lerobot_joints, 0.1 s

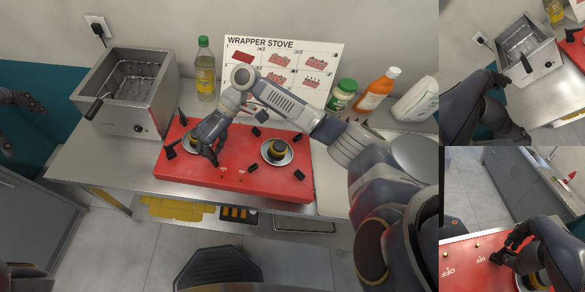R joints 26 60 -74 76 98 -89 -70, 420 -28 132, -12 2 -99, -45 89 7, 13, tips 15 33 124, 24 61 125, 6 60 125, -10 41 62, -22 40 56. L joints 86 73 -56 108 80 -89 2, 421 381 312, 0 0 -100, -98 20 0, 96, tips 15 12 123, 21 -106 124, 4 -106 125, -13 -107 122, -28 -104 102. Torso joints 718. Base. Head -7 57. Camera 103 -7 666, 53 -7 -84, -12 -99 0
{"right_j1.pos": 26.4, "right_j2.pos": 60.2, "right_j3.pos": -73.9, "right_j4.pos": 75.8, "right_j5.pos": 98.0, "right_j6.pos": -88.8, "right_j7.pos": -70.3, "right_grip.pos": 13, "right_thumb_x.pos": 14.9, "right_thumb_y.pos": 32.8, "right_thumb_z.pos": 124.0, "right_index_x.pos": 23.7, "right_index_y.pos": 60.5, "right_index_z.pos": 125.3, "right_middle_x.pos": 6.0, "right_middle_y.pos": 60.5, "right_middle_z.pos": 125.0, "right_ring_x.pos": -9.7, "right_ring_y.pos": 40.8, "right_ring_z.pos": 61.7, "right_little_x.pos": -21.5, "right_little_y.pos": 39.9, "right_little_z.pos": 56.0, "left_j1.pos": 86.1, "left_j2.pos": 73.0, "left_j3.pos": -56.4, "left_j4.pos": 107.9, "left_j5.pos": 80.2, "left_j6.pos": -89.5, "left_j7.pos": 2.0, "left_grip.pos": 100, "left_thumb_x.pos": 15.1, "left_thumb_y.pos": 12.0, "left_thumb_z.pos": 123.1, "left_index_x.pos": 21.1, "left_index_y.pos": -105.7, "left_index_z.pos": 124.2, "left_middle_x.pos": 4.0, "left_middle_y.pos": -106.2, "left_middle_z.pos": 125.3, "left_ring_x.pos": -12.5, "left_ring_y.pos": -106.9, "left_ring_z.pos": 121.5, "left_little_x.pos": -28.1, "left_little_y.pos": -104.4, "left_little_z.pos": 102.2, "t1.pos": 718.0, "forward.pos": 0.0, "left.pos": 0.0, "turn_left.pos": 0.0, "pan.pos": -6.9, "tilt.pos": 57.3}

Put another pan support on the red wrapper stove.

{"right_j1.pos": 26.2, "right_j2.pos": 62.0, "right_j3.pos": -72.2, "right_j4.pos": 77.1, "right_j5.pos": 99.1, "right_j6.pos": -90.4, "right_j7.pos": -68.1, "right_grip.pos": 13, "right_thumb_x.pos": 14.9, "right_thumb_y.pos": 32.5, "right_thumb_z.pos": 124.0, "right_index_x.pos": 23.8, "right_index_y.pos": 60.5, "right_index_z.pos": 125.5, "right_middle_x.pos": 6.0, "right_middle_y.pos": 60.7, "right_middle_z.pos": 125.1, "right_ring_x.pos": -9.7, "right_ring_y.pos": 40.4, "right_ring_z.pos": 65.1, "right_little_x.pos": -21.0, "right_little_y.pos": 39.5, "right_little_z.pos": 58.0, "left_j1.pos": 86.1, "left_j2.pos": 73.0, "left_j3.pos": -56.4, "left_j4.pos": 107.9, "left_j5.pos": 80.2, "left_j6.pos": -89.4, "left_j7.pos": 2.0, "left_grip.pos": 100, "left_thumb_x.pos": 15.1, "left_thumb_y.pos": 12.0, "left_thumb_z.pos": 123.1, "left_index_x.pos": 21.1, "left_index_y.pos": -105.7, "left_index_z.pos": 124.2, "left_middle_x.pos": 4.0, "left_middle_y.pos": -106.2, "left_middle_z.pos": 125.3, "left_ring_x.pos": -12.5, "left_ring_y.pos": -106.9, "left_ring_z.pos": 121.5, "left_little_x.pos": -28.1, "left_little_y.pos": -104.4, "left_little_z.pos": 102.2, "t1.pos": 718.1, "forward.pos": -0.1, "left.pos": 0.0, "turn_left.pos": 0.0, "pan.pos": -6.9, "tilt.pos": 57.2}
